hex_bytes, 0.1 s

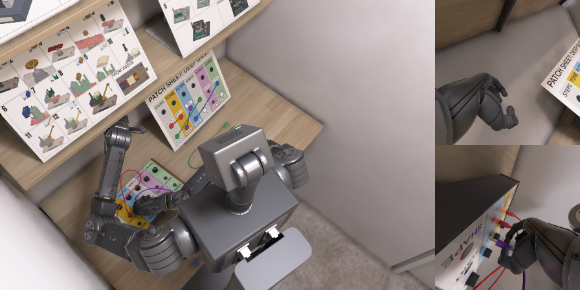R -246 1292 495, -75 36 55, -60 -3 -80, 2, tips 16 28 90, 18 47 92, 6 38 53, -9 36 46, -18 36 42. L -289 1080 764, -1 85 53, 34 50 -80, 12, tips 14 -22 90, 14 -57 91, 5 -36 62, -9 -34 55, -18 -32 50. Base. Camera 2187, 5 86 51, 100 -6 0

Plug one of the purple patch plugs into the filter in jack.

811802808800800800FF5800800800800800800800800800800800800800800800800800800800800800D96800800800800800800800800800800800800800800800800800800
